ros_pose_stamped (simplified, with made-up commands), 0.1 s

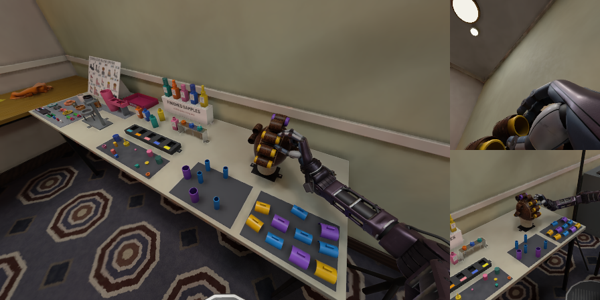R 559 -190 997, 54 84 0, 29 -19 94, 27, tips 13 17 105, 20 59 105, 5 56 103, -9 36 47, -18 36 43. Base. Head 0 42. Camera 134 -4 1338, 74 0 -67, -1 -100 0
pose: {position: {x: 0.5588, y: -0.1900, z: 0.9970}, orientation: {x: 0.314, y: 0.633, z: 0.703, w: 0.078}}
gripper: {position: 0.0273}
thumb: {thumb_x: 0.0131, thumb_y: 0.0173, thumb_z: 0.1047}
index: {index_x: 0.0201, index_y: 0.0585, index_z: 0.1050}
middle: {middle_x: 0.0053, middle_y: 0.0559, middle_z: 0.1034}
ring: {ring_x: -0.0087, ring_y: 0.0361, ring_z: 0.0472}
little: {little_x: -0.0183, little_y: 0.0355, little_z: 0.0430}
base: {forward: 0.0000, left: 0.0000, turn_left: 0.000}
head: {pan: -0.008, tilt: 0.733}

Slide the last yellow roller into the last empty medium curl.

pose: {position: {x: 0.5589, y: -0.1890, z: 0.9971}, orientation: {x: 0.312, y: 0.634, z: 0.703, w: 0.077}}
gripper: {position: 0.0294}
thumb: {thumb_x: 0.0132, thumb_y: 0.0168, thumb_z: 0.1048}
index: {index_x: 0.0201, index_y: 0.0592, index_z: 0.1050}
middle: {middle_x: 0.0055, middle_y: 0.0591, middle_z: 0.1046}
ring: {ring_x: -0.0088, ring_y: 0.0363, ring_z: 0.0471}
little: {little_x: -0.0179, little_y: 0.0351, little_z: 0.0429}
base: {forward: -0.0001, left: 0.0000, turn_left: 0.000}
